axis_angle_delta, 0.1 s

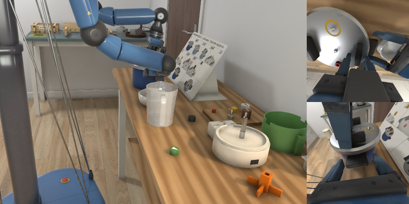R 506 -65 100, 20 87 -45, 97 -23 0, 86. L 501 -12 150, -19 6 -98, -31 -95 0, 42. Base. Camera -113 -1240 488, 43 82 -37, 89 -45 5

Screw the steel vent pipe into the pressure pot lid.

right position: -0.3 -0.9 3.1; rotation: -0.75 -0.08 0.66 0.2
left position: 0.1 0.0 1.5; rotation: -0.54 -0.59 -0.61 5.5
base: 0.0 0.0 0.0
